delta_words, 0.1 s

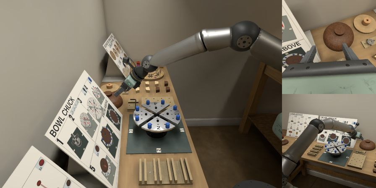R -118 431 796, -68 70 22, 28 -3 96, 76. Base. Camera 556, -1 50 87, 100 2 0

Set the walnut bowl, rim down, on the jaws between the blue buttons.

R left 26 down 13 away 46 tipaway 3 cw 2 tipleft 13 B500500500
